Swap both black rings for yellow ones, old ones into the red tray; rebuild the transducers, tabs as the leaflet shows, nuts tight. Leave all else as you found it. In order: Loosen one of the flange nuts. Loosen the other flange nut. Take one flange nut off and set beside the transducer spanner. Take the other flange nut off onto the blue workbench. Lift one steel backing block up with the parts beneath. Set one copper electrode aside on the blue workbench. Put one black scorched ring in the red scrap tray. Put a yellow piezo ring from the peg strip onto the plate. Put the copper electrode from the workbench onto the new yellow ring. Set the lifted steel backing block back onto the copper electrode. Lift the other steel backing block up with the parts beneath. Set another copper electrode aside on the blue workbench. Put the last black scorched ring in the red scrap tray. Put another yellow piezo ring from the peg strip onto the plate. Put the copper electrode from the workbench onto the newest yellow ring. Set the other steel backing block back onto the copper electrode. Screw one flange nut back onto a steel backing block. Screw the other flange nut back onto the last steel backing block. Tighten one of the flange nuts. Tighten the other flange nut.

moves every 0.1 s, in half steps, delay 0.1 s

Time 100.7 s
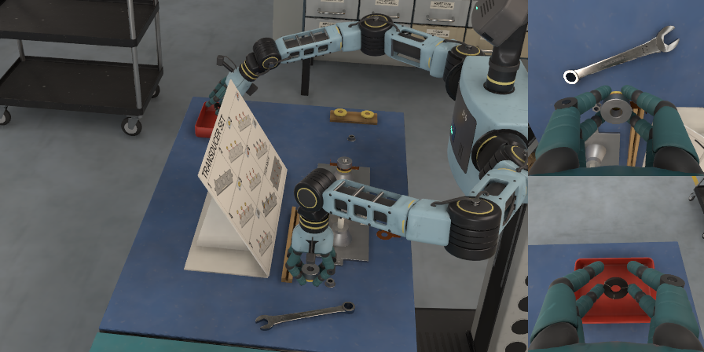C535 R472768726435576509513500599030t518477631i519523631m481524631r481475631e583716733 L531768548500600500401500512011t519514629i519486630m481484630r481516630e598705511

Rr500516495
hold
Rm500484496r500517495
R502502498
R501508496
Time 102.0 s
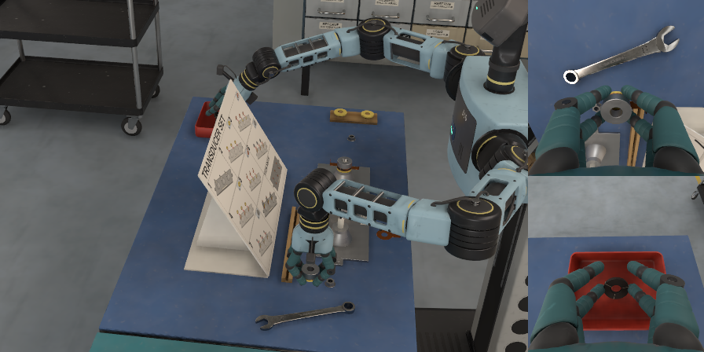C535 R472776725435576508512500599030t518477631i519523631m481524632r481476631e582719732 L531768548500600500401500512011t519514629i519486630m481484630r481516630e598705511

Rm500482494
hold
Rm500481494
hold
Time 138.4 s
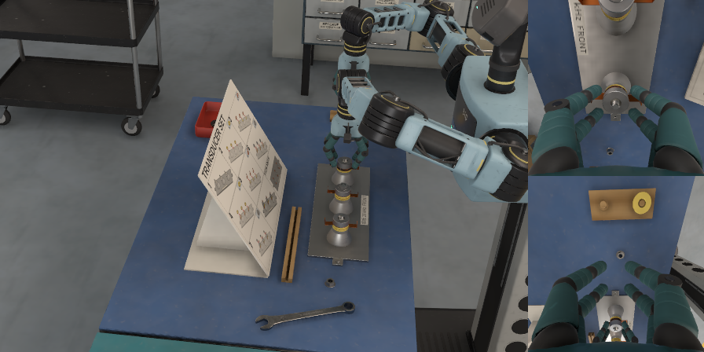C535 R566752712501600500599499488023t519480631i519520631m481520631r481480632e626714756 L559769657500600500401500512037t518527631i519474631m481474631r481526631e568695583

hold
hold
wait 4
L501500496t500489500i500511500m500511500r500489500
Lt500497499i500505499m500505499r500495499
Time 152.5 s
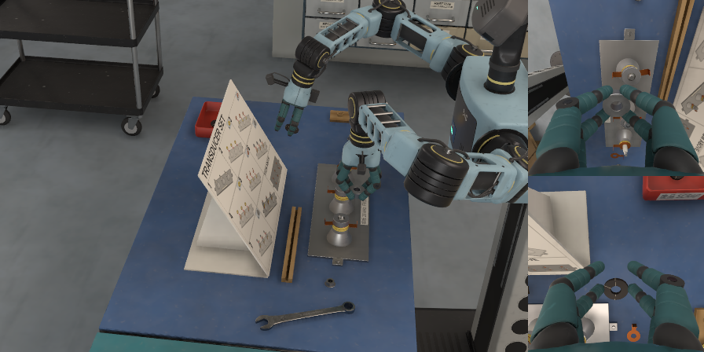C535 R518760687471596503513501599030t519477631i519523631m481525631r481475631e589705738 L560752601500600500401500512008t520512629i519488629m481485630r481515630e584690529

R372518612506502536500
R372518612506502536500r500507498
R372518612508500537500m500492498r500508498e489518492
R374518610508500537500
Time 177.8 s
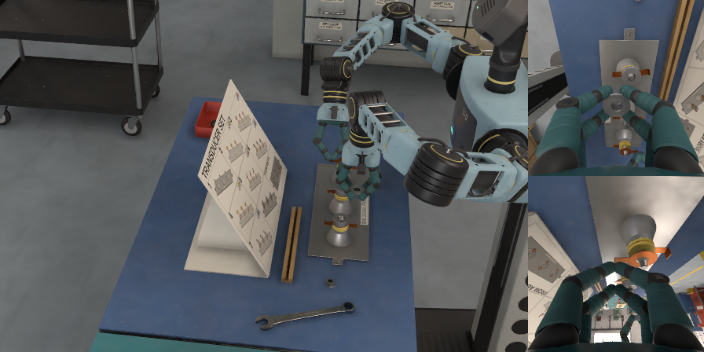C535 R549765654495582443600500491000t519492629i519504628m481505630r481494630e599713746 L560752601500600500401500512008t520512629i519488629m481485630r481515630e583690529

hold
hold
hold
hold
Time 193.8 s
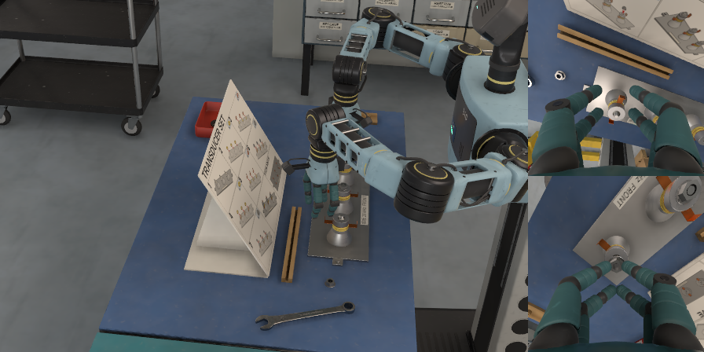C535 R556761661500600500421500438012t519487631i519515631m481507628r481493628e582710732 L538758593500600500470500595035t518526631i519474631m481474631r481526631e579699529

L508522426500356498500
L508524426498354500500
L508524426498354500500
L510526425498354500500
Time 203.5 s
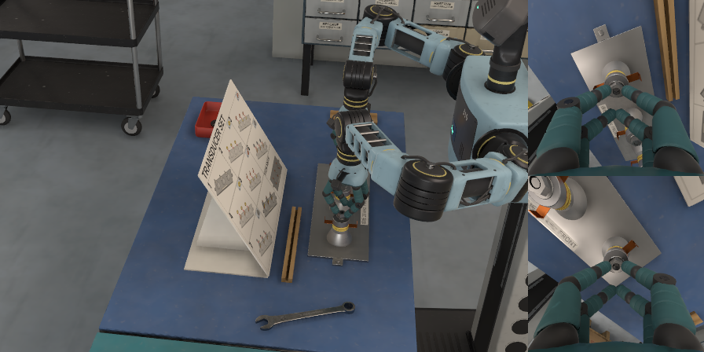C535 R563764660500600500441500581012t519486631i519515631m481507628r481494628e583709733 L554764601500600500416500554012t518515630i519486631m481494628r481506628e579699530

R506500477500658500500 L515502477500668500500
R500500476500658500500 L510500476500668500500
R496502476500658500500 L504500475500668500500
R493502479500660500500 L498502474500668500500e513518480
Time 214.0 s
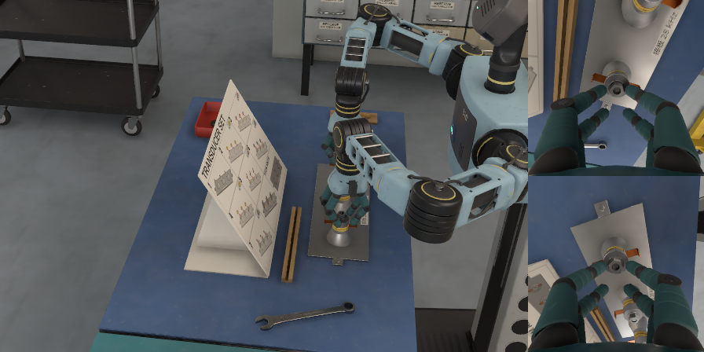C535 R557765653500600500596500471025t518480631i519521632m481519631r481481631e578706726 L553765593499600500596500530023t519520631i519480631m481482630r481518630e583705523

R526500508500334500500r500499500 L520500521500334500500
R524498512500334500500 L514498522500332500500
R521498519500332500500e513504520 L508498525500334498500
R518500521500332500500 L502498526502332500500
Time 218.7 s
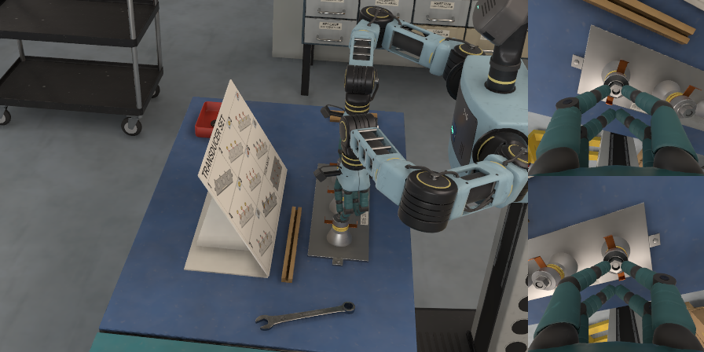C535 R563765655501600500547500588012t519486631i519514631m481505628r481492628e580709729 L556765598500600500489500599012t518514631i519486631m481493628r481506628e581702526

R480500487500668502500 L490500473500666500500i499512496e513512482
R476500492502668500500 L486500476500666502500i499512496e512512484
R475500496500666500500 L481500481500666502500i499512496
R474500502500668500500 L477500485498666502500i499511496
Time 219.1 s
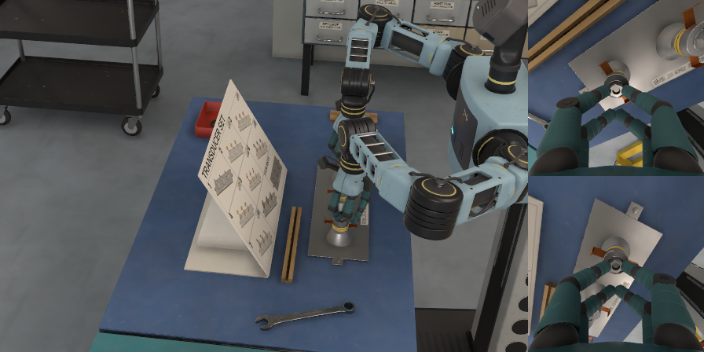C535 R559765652500600500600500510012t519486631i519514631m481505628r481492628e578706726 L555765594500600501577499564012t518514632i519486631m481493628r481506628e583704523

R477500508500666500500 L474500490498666502500i499511496
R478500514500668500500 L473500496498666502500i498511496e494508503
R483500519502666500500 L474500502500668500500i498511496e489506510
R487500520502660500500 L475500506500660500500i498511496e488504512
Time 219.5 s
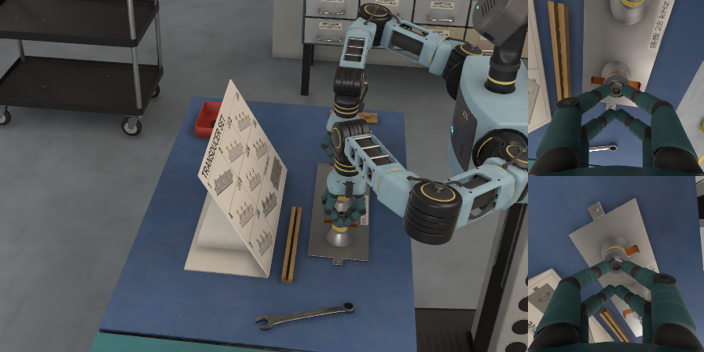C535 R556765653500600500579500438012t519486631i519515631m481505628r481492628e578706726 L551765593500600501600500493012t518514632i519486631m481493628r481506628e583706523

R493500517500618500500 L483500507500618500500i498511496
R498500511500572500500 L491500506500570502500i498511495
Li498511495
Li498512495
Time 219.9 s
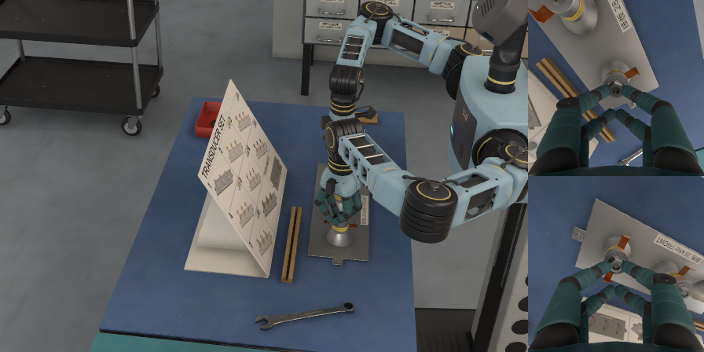C535 R554765656501600500530500404012t519486631i519515631m481505628r481492628e579705728 L549765594500600501578500438012t518514632i519486631m481493628r481506628e581707524

Li498511496
Ri501488496 L500498500i498511496
Ri501488496 Li498511496
Rt500506498i501491497m500498499r500503499 Lt500493497i498509497m500502499r500498499
R502498500t500502499i500497499m500499500r500501500 Lt500498499i499503499m500501500r500499500
Rt500499500i500501500m500501500r500499500 Lt500501500i500499500m500499500r500501500
R502498500500498500500t500497500i500503500m500503500r500497500 Lt500503500i500497500m500497500r500503500
R502500500500490500500t500495500i500505500m500505500r500495500 L502498500500490500500t500505500i500495500m500495500r500505500
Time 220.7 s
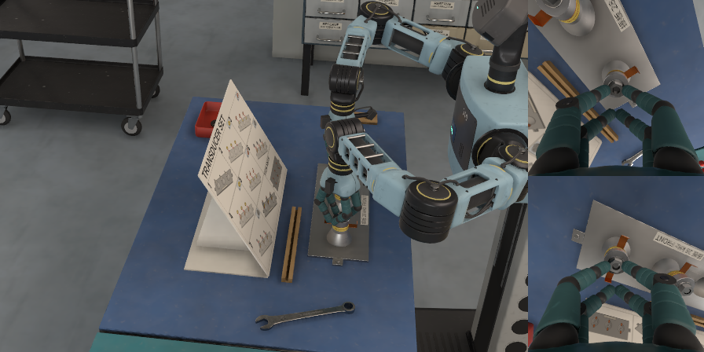C535 R554765656501600500527500404014t519485631i519516631m481506628r481491628e580705728 L548765594500600501576501436014t519516632i519485631m481493629r481507628e581707524

R505500493500450500500t500495500i500505500m500510502r500493502 L510500496500450500500t500505499i500494499m500491501r500509501
R510500488500406500500i500503500m500510502r500492502e495498493 L515500493500404500500t500503500i500497500m500491502r500509502
R516498483500368500500t500499500m500509502 L523500492500366500500t500501500m500493502r500508502
R519498483498346502500r500495501 L526498496500346500500e509492492
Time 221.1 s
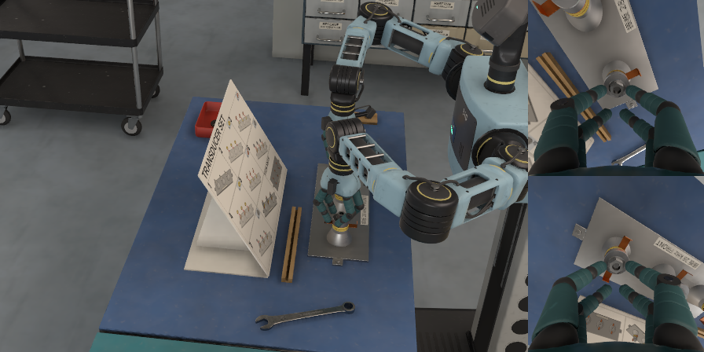C535 R555765655501600500544500410025t519480631i519520632m481514630r481485630e579705727 L549765593500600501587501451025t519521631i519480631m481485629r481514629e582707524

R524498486498338500500 L529498501500338498500t500499500m500497501r500503501e506488497
R525500492498334500500m500502501 L527498506500336498500e502488500
R526500498500334500500 L524500512500334498500e498490502
R527500502500334500500 L523500517500334500500e495490507
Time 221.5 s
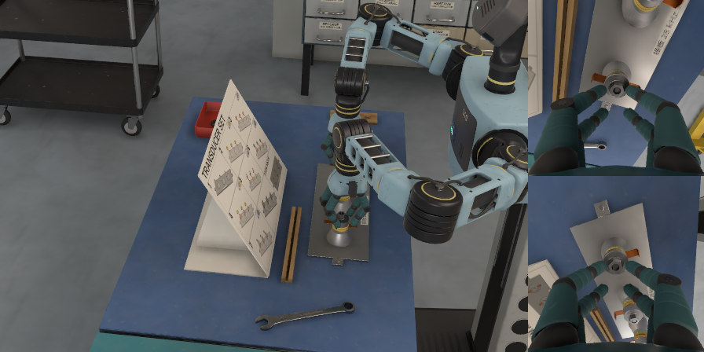C535 R557765653501600500596499471025t519480631i519521632m481519631r481481631e578706726 L553765593500600500595500530024t519520631i519480631m481481631r481519631e583705523

R526500508500334500500 L520500521500334500500e492488511
R524498512498334500500 L514498522500332500500e490486514
R521498517498332500500 L508498525500332500500e487486518
R518498521498332500500 L502498526500332500500e485486521
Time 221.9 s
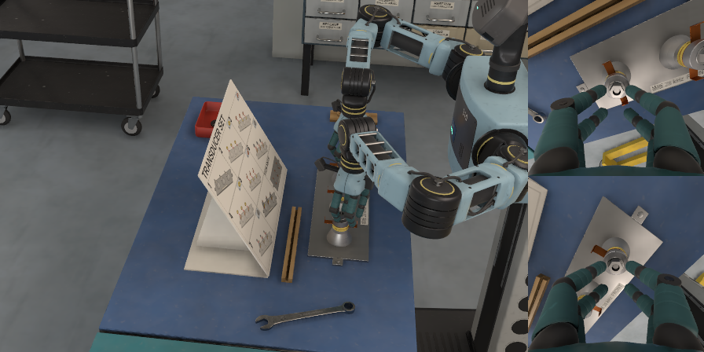C535 R561765653500600500584499554025t519480631i519521632m481520631r481480631e579707727 L556765595500600500539500592024t519520631i519480631m481480631r481519631e582703524

R512500524500332500500 L498500527500334500500e483486523
R508500525500334500500 L492500524500334500500e484486525
R502500526500334500500 L487500520500334500500e485486523
R496498525500334500500 L483498517502332500500e489486520
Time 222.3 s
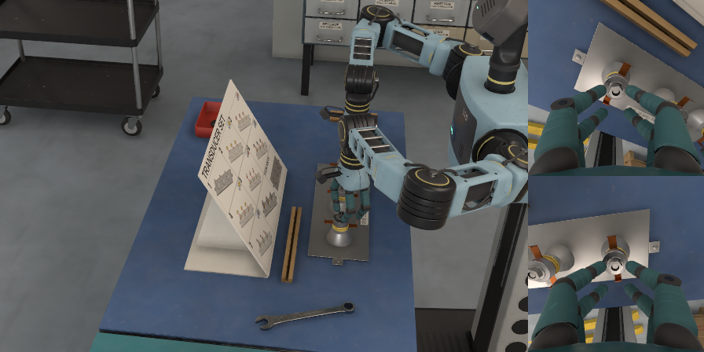C535 R563765657500600500512500599025t519480631i519521632m481520631r481480631e581709731 L555765599500600500454500589024t519520631i519480631m481480631r481519631e580701527

R490498524500332500500 L480498513502332500500
R485500521500332500500 L479498507500332500500
R482500515500332500500 L476498502500334500500
R480500511500334500500 L477500498500334500500
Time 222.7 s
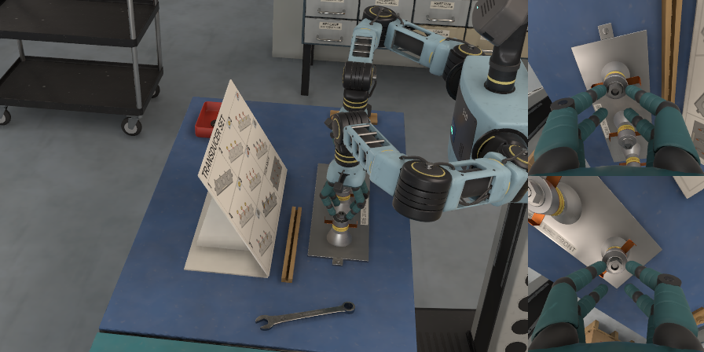C535 R562765660500600500432500573025t519480631i519521632m481520631r481480631e583710733 L552765602500600501402500522024t519520631i519480631m481480631r481519631e578699530

R477498506500334500500e498504498 L478500491500334500500e501486506
R478500502500334500500e495502495 L481500485500332500500e504484501
R477498494500332500500e490502489 L483498481500332500500e508484497
R480500491500340500500e488504486 L489498480500340500500e509486494
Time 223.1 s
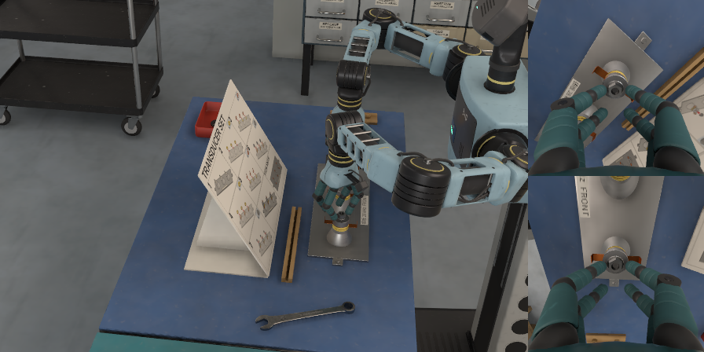C535 R558765662500600500400500495025t519480631i519521632m481520631r481480631e583712734 L549765601500600500420500440024t519520631i519480631m481480631r481519631e578698531

R484500490500380500500 L493498483500382500500
L496498490500430500500
hold
hold
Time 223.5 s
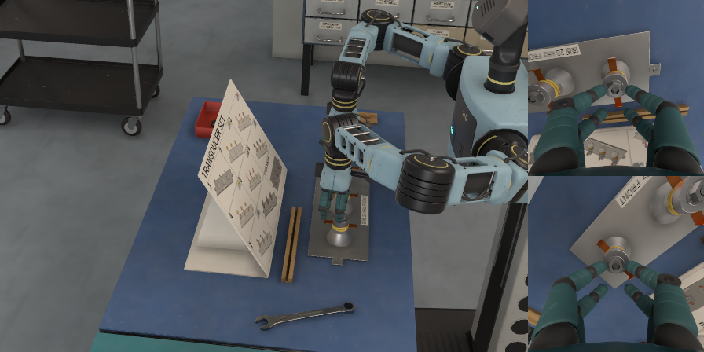C535 R555765660501600500427501432025t519480631i519521632m481520631r481480631e582712732 L547765598500600500478500403024t519520631i519480631m481480631r481519631e580696530

R502498500 L502500500
hold
Rt500506500i500494500m500495500r500504501 Lt500495500i500506500m500505500r500496500
hold
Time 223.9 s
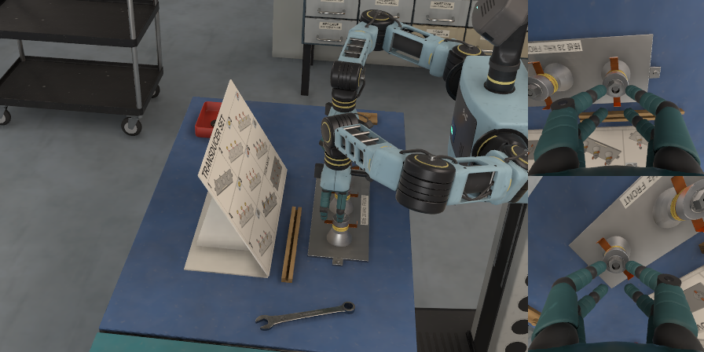C535 R555765660500600500430500429024t519480631i519520632m481520631r481480631e582712732 L547765598500600500482500402024t519520631i519480631m481480631r481519631e580696530

Rt500506500i500494500m500494500r500504501 Lt500494500i500506500m500505500r500496500
Rt500505500i500494500m500494500r500506500 Lt500495500m500505500r500496500
R502498500500502500500t500503499i500496499m500498499r500503499 L502500500500502500500t500499499i500501499m500504500r500496500
Rt500505497i500491496m500494497r500507497 Lt500498499i500504499m500501500r500499500
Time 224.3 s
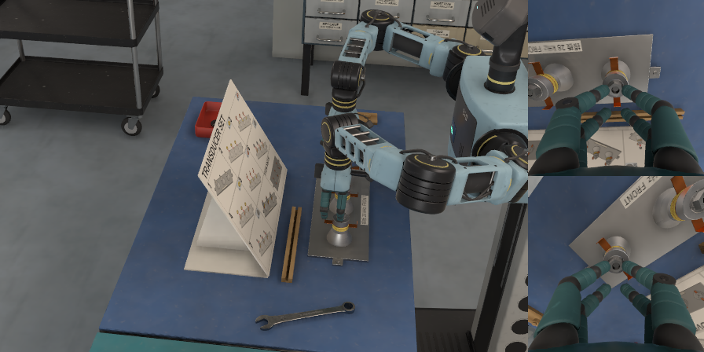C535 R555765660500600500430500429014t519485632i519515632m481513631r481486632e582712732 L547765598500600500482500402014t519515632i519484632m481486631r481514631e580696530

R502500502500510500500t500508496i500487494m500491495r500510495 L502500502500510500500t500495498i500509497m500505498r500496498
R509500505500548500500 L505498507500548500500t500491497i500514495m500509496r500491496
R515500508500594500500t500509497m500494498 L508498513500594502500i500514495m500509496
R522500509500632500500 L513498518500632502500
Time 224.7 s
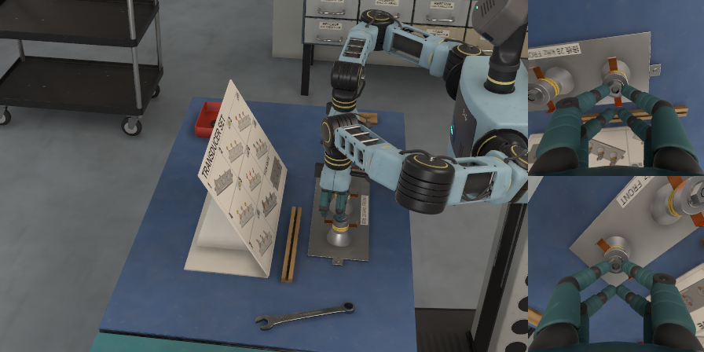C535 R556765661500600500422501437013t518486631i519514631m481507628r481493628e582712732 L547765599500600500471500404013t519514631i519485632m481493629r481508629e580696530

R525500506500654500500r500503499e510494511 L517500517500654502500e491510508
R527498502500662500500e507490505 L523500515500662500500
R528498495500666500500 L526500510500666500500
R525500490500666500500 L527500504498666500500
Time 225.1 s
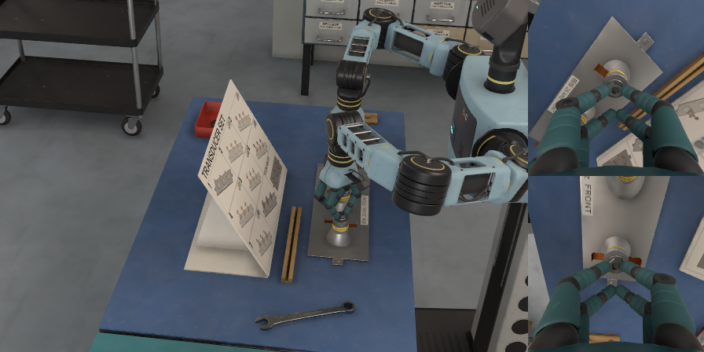C535 R559765662500600500400500510012t518486631i519514631m481506628r481493628e584712734 L549765601500600501412500452012t519514631i519485632m481494628r481507628e578698531

R524500486500668500500 L528500497500666500500
R519498481502668500500 L527500492500666502500
R515498477502668500500e487488484 L524500486500666500500e509512482
R508498474502668500500e485486480 L521500482500668502500e511510482
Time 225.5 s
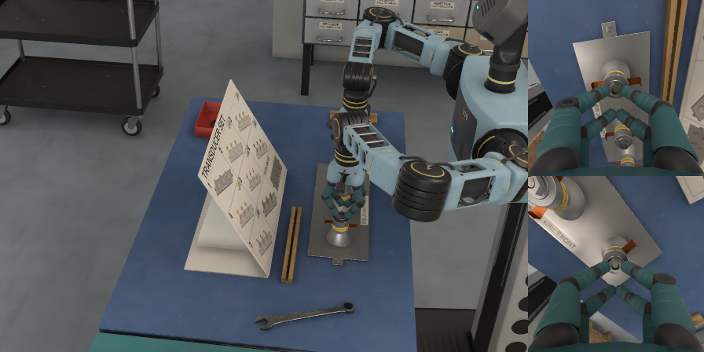C535 R563765660500600500443500582012t518486631i519514631m481506628r481493628e583711733 L553765602500600501407500536012t518514631i519485632m481494628r481507628e578700530

R504500473500668500500e484486478 L518500477498668500500
R498500474500668500500e484488478 L512500474498668500500
R492500475500668502500 L508500472498666500500
R486500478502668502500 L501500471500666500500
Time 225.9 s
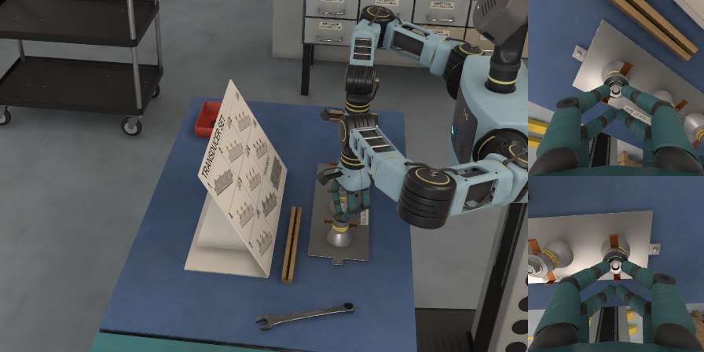C535 R563765656501600500527500596012t518486631i519514631m481506628r481493628e581709730 L556765599500600500468500595012t518514631i519486631m481494628r481507628e580701527

R483500481502666500500 L495500472500666502500
R479500485500666500500 L490500473500666500500
R476500492500666500500e491490485 L484500476500666502500e512510486
R475500498500668500500e497488492 L481500481500666502500
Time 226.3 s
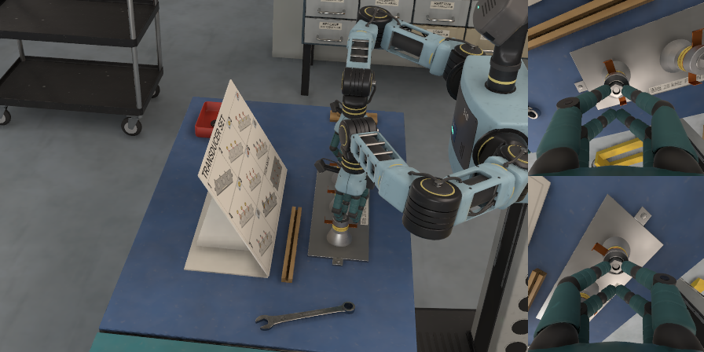C535 R561765653501600500591500542012t518486631i519515631m481506628r481493628e579708727 L556765595500600501552500585012t518515631i519486631m481494628r481507628e582704524

R474500502500668500500e499486494 L477498485500668502500
R477498508502668500500 L474498492498666502500
R478500514502668500500 L473498496498666502500
R483498519502668500500 L474500502498666502500
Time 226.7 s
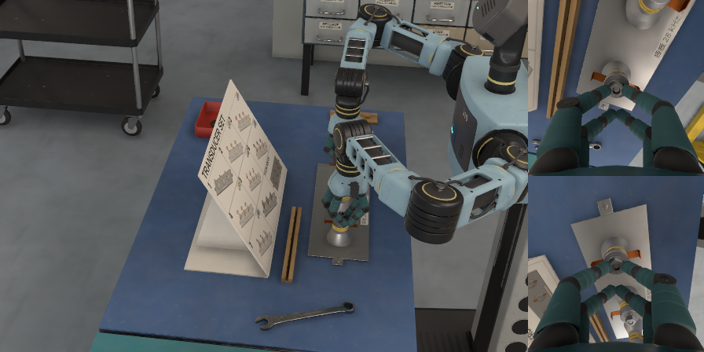C535 R557765653501600500590499457012t518486631i519515631m481506628r481493628e578706726 L552765593500600501599500515012t519515631i519486631m481494628r481507628e583705522

R485498521500660502500 L475498508500658500500e487506510
R493498517500618502500 L483500509500618500500
R496500511500570500500 L491498506500572500500
hold
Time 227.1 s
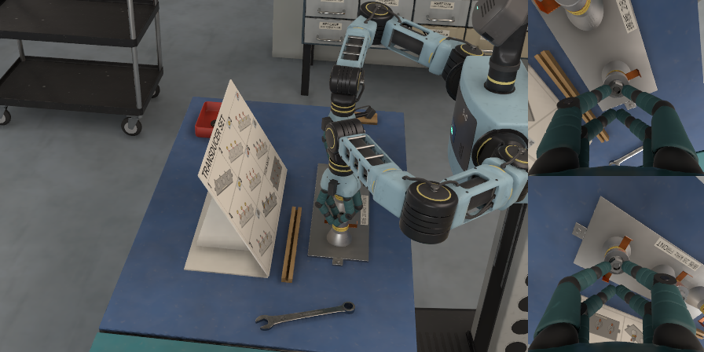C535 R554765655500600500535500406012t518487631i519515631m481506628r481493628e579705727 L549765593500600501582500442012t519515631i519486631m481494628r481507628e581707524

hold
R502498500500504500500
hold
R502498500
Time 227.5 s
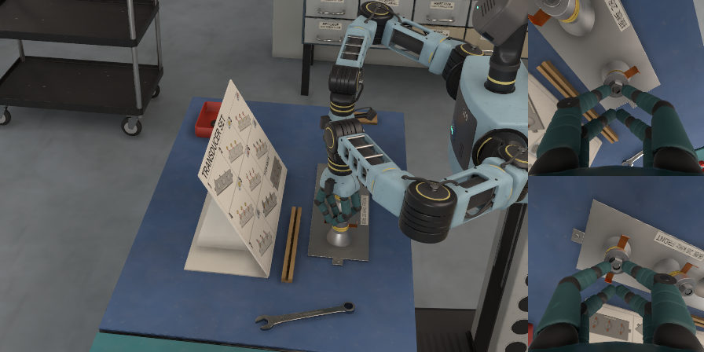C535 R554765656501600500527500404012t518487631i519515631m481506628r481493628e580705728 L548765594500600501576500435012t519515631i519486631m481494628r481507628e581707524

hold
Rt500506498i499490497m500498499r500503499 Lt500493498i500509497m500502499r500498499
Rt500502500i500497499m500499500r500501500 Lt500498499i500503499m500501500r500499500
R502498500500498500500t500499500i500501500m500501500r500499500 Lt500501500i500499500m500499500r500501500
Rt500497500i500503500m500503500r500497500 L502498500500498500500t500503500i500497500m500497500r500503500
R502498500500490500500t500495500i500505500m500505500r500495500 L502498500500490500500t500505500i500495500m500495500r500505500
R505500493500452500500t500494499i500505499m500509501r500492501 L508500497500450500500t500505499i500495499m500491501r500508501
R510500488500406500500t500497500i500502500m500509502r500492502 L515500493500406500500t500503499m500491502r500508502
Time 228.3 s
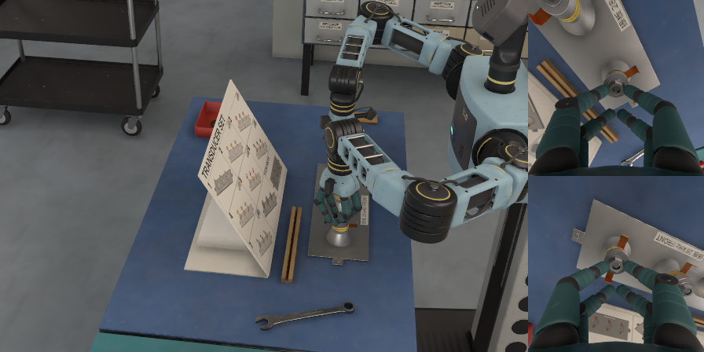C535 R554765656501600500529500404021t518482631i519519631m481510628r481489629e579705728 L548765593500600501578500437020t519519631i519482632m481490628r481511628e581707524

R516500483500366500500m500508502r500493502 L523500494500366500500t500501500m500492502r500507502e511492490
R519498483500346500500r500495502 L526498496500346500500r500505502
R524498486500338500500m500503501e495502495 L529498501500338500500t500499500m500497501
R527498490498334500500m500502501 L527500506500334500500t500499500m500498501
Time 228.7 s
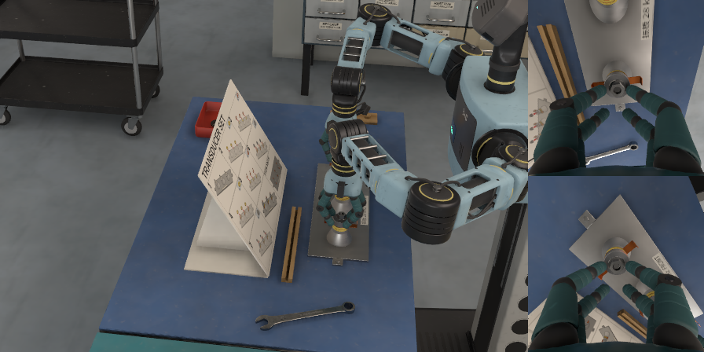C535 R556765654501600500575500434024t518480631i519520631m481518630r481482631e578706726 L551765593500600501599500487025t519521631i519480631m481482630r481518630e583706523

R528500497498334500500r500499500 L524500512500334500500
R527500502498334500500r500499500 L523498517500334500500r500501500e495488507
R526500508500334500500 L517498519502334500500i500501500e492486513
R524498512500332500500 L514498522502334500500e489486518
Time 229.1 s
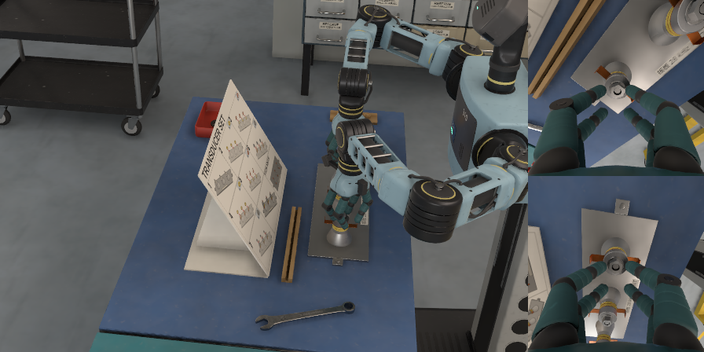C535 R559765653501600500599499514024t518480631i519520631m481520631r481481631e578707727 L554765594499600500574500567024t519520631i519479631m481480631r481519631e583705523

R521500517500332500500 L508500525502332500500e487488518
R518500521500332500500 L504500526500332498500e483486523
R512500524500334500500 L498500527500332498500e483484523
R506498525498334500500 L492498524500334498500e484484525
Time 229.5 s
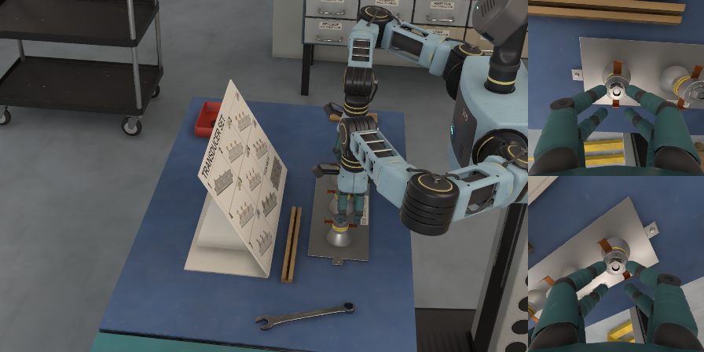C535 R562765655500600500553500585024t518480631i519520631m481520631r481480631e580709729 L556765597499600501496499600023t519520631i519480631m481480631r481520631e581703525

R500498526500334500500 L487498520500334500500e485486523
R496498525500334500500 L483498517500334500500e487486522
R492500524500332500500 L480500513500332500500e489486520
R487500520500332500500 L479500507500332500500
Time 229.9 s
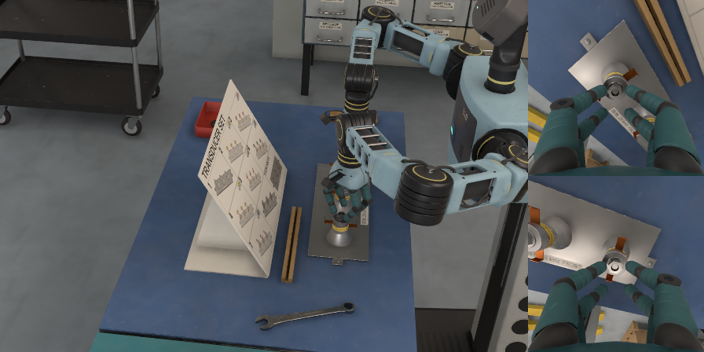C535 R563765659500600500469500595024t518480631i519520631m481520631r481480631e582710732 L554765601500600500421500561023t519520631i519480631m481480631r481520631e579700529

R483500517500332500500 L476498502500332500500
R480500511500334500500 L477498496500334500500
R477500506500334500500e498506498 L478498491500334500500
R476500500500334500500e493502493 L482500487500334500500e504486501
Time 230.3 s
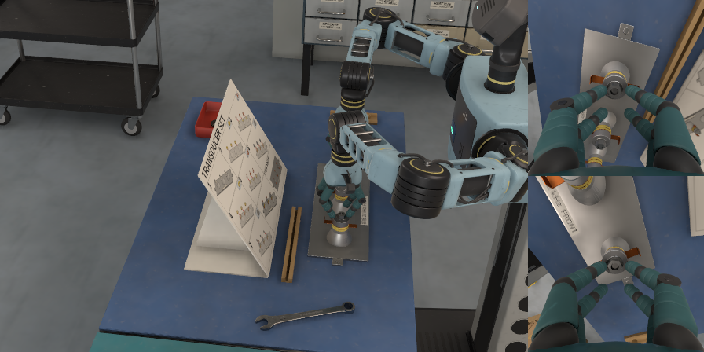C535 R560765661500600500407500537024t518480631i519520631m481520631r481480631e584712734 L550765602500600500402500479023t519520631i519480631m481480631r481520631e578699531

R477498494500332500500e490500487 L483498483500332500500e508484497
R478498491500340500500 L489498480500340500500e509484494
R487498492500380500500 L493498483500382500500
L496500488500428500500
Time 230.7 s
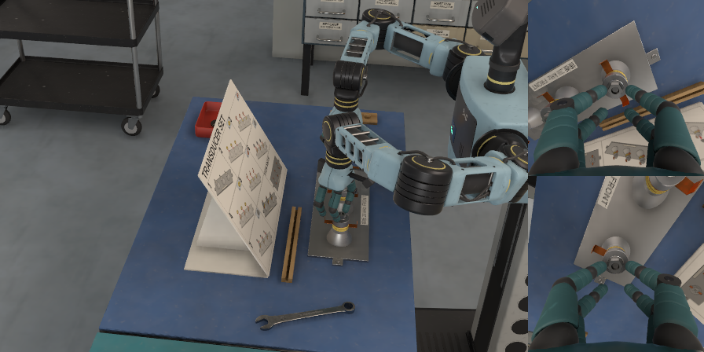C535 R556765661500600500411500454024t518480631i519520631m481520631r481480631e583712733 L547765599500600500453500412023t519520631i519480631m481480631r481520631e579697531

hold
hold
hold
hold
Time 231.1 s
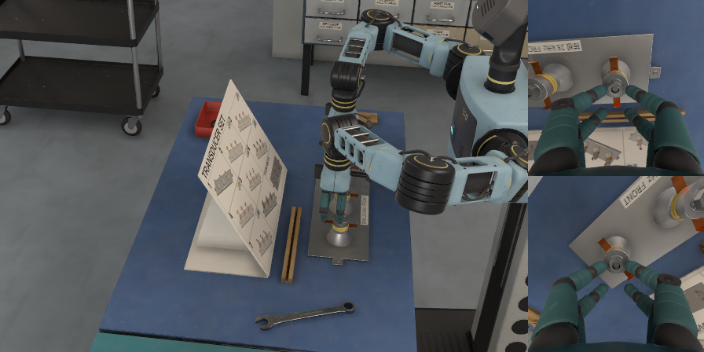C535 R555765660500600500430500429024t518480631i519520631m481520631r481480631e582712732 L547765598500600500483500402023t519520631i519480631m481480631r481520631e580696530

Rt500505500i500494500m500495500r500505500 L502498500500502500500t500495500i500504500m500505500r500495500
hold
Rt500505500i500494500m500495500r500505500 Lt500495500i500504500m500506500
R502500500500502500500t500505500m500495500r500505500 L502500502500502500500t500495500i500504500m500506500r500495500
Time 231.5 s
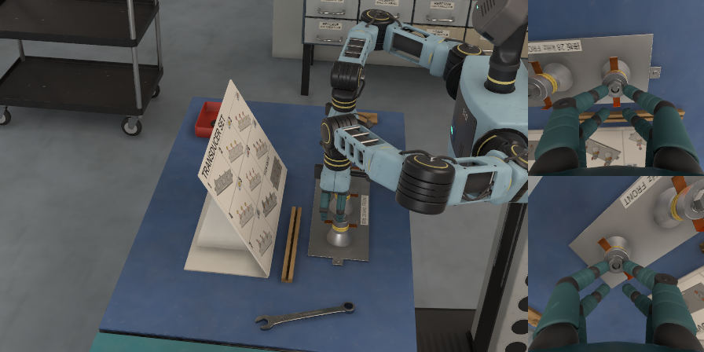C535 R555765660500600500430500429016t518484631i519516632m481516631r481484631e582712732 L547765598500600500482500402017t519516631i519483631m481484631r481516631e580696530

Rt500502499i500496498m500498499r500502499 Li500499500r500495500
R502500500500510500500t500505497i500491496m500494497r500506497 L502500502500510502500t500498498i500505498m500504498r500496498
R507500505500548500500t500507496i500486494m500490495r500510495 L505500507500548502500t500495497i500510496m500507496r500493496
R513500508500594500500i500487495 L509500515500594502500t500493497i500512496m500509496r500492496
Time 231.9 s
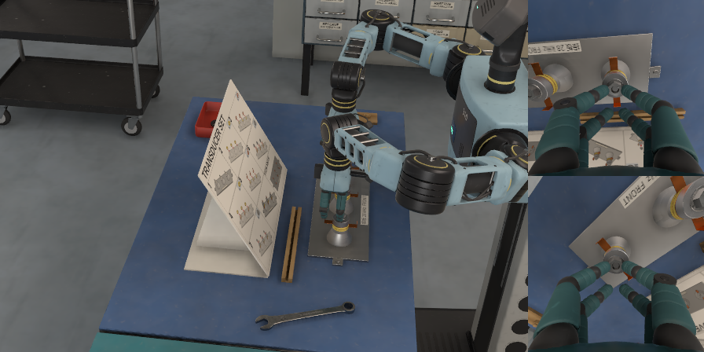C535 R555765661501600500426501433013t518485631i519515631m481509629r481491629e582712732 L547765598500600501476500403014t519514630i519484631m481491630r481510629e579696530

R522498509500632500500i500488496m500494498r500505498 L513498518500632500500m500507497
R525498506500654500500i500489496m500497499 L519498517500654500500
R529498501500662500500t500508498e507492507 L523500515500662500500e494510503
R528498495502666500500 L526500510500666502500e498506500
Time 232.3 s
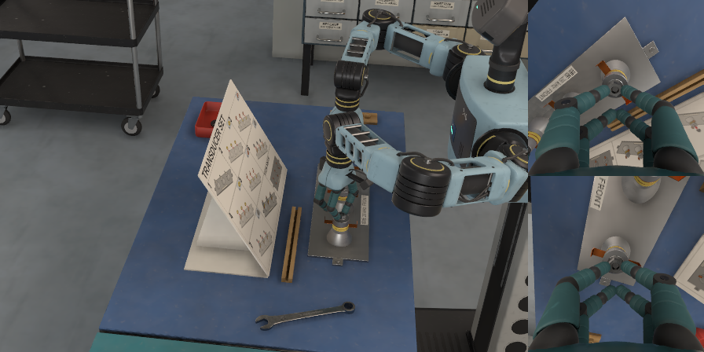C535 R558765662501600500401500488013t518485630i519514631m481506628r481493628e583712733 L548765601500600501424500434013t519513630i519484631m481494628r481507628e578698531

R527498490502666500500 L527500504500666502500
R524500484502666500500 L528498497500666502500
R519500481500668500500 L527500492498666500500
R515500477500668500500 L524500486498668500500
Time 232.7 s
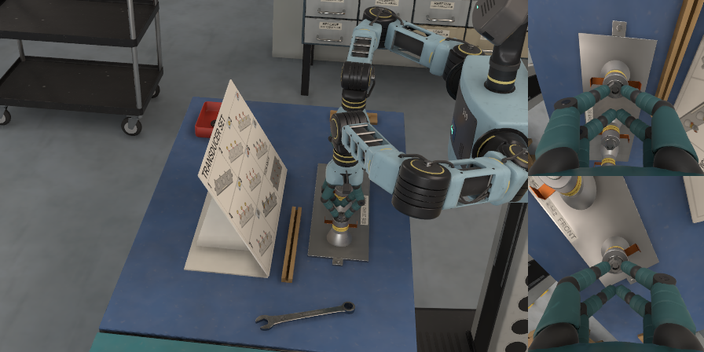C535 R562765661501600500427500568013t518485631i519514631m481506628r481493628e583711734 L552765602500600501401500515013t519513630i519484631m481494628r481507628e578699531

R508500474500668500500e487488484 L521500482498668500500
R504500473500668500500 L517500477500668500500e515510477
R498500474502668500500 L512500474500666500500
R492500475502668500500 L507500470500666502500
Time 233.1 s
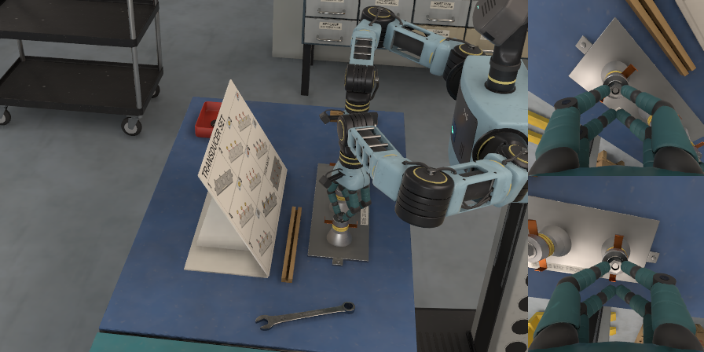C535 R563765657501600500505500600013t518485631i519514631m481506628r481493628e582710731 L556766600500600500448500586012t519514631i519485631m481494628r481507628e579702528

R486500478502668500500 L501500471500666502500
R483500481502668502500 L495500472500668502500
R477500485502668502500 L490500473498666500500e512512484
R476500490500666502500 L484500476498666500500e510506486
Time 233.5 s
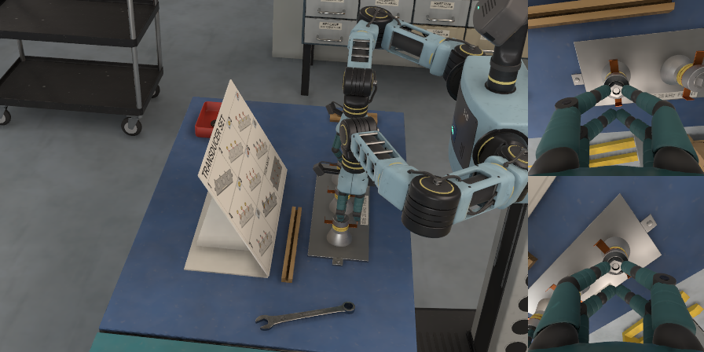C535 R562765653501600500580499560013t518486631i519514631m481506628r481493628e579708728 L556766596500600501533499595012t519515631i519486631m481494628r481507628e582704524

R473500498500666500500 L481500481498666500500
R474500502500668500500e497488492 L477500485500666502500
R475500508500668500500e502486500 L474500490500666502500
R478500514500668500500 L473500496500666502500
